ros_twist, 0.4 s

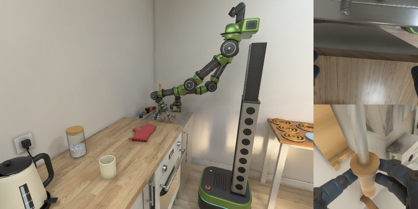R 595 -77 943, 51 -39 -77, 78 -18 60, 19, tips 0 -18 144, 12 18 146, -12 19 146. L 600 221 945, 0 0 -100, -100 0 0, 126, tips 0 75 145, 12 -74 147, -12 -74 147. Base. Camera 58 1584 1513, 39 -88 -28, -92 -40 -1

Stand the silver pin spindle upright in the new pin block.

right_twist: {linear: {x: 0.010, y: -0.068, z: 0.034}, angular: {x: 0.51, y: -0.41, z: -0.22}}
right_gripper: {position: 0.004}
right_thumb: {thumb_x: 0.000, thumb_y: 0.000, thumb_z: 0.000}
right_index: {index_x: 0.000, index_y: 0.000, index_z: 0.000}
right_middle: {middle_x: 0.000, middle_y: 0.000, middle_z: 0.000}
left_twist: {linear: {x: 0.000, y: 0.000, z: 0.000}, angular: {x: 0.00, y: 0.00, z: 0.00}}
left_gripper: {position: 0.126}
left_thumb: {thumb_x: 0.000, thumb_y: 0.000, thumb_z: 0.000}
left_index: {index_x: 0.000, index_y: 0.000, index_z: 0.000}
left_middle: {middle_x: 0.000, middle_y: 0.000, middle_z: 0.000}
cmd_vel: {linear: {x: 0.000, y: 0.000}, angular: {z: 0.000}}
